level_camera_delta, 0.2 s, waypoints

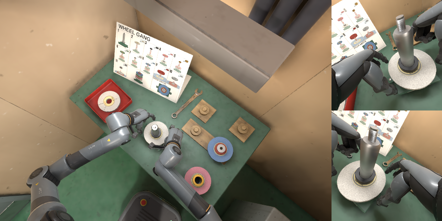R -4 1013 224, -22 97 9, 44 2 90, 55, tips 15 -2 123, 28 94 125, 6 45 71, -13 40 64. L -118 1013 291, 15 97 -16, -59 -4 -81, 54, tips 17 1 123, 28 -94 125, 6 -44 75, -13 -40 67. Base. Camera 1076, -2 94 34, 100 2 0

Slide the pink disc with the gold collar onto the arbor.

R500488500500500500499t501500500i500500500m500499504r500500502 L500488500t500500500i500501500m500500500r500499500 B500500500
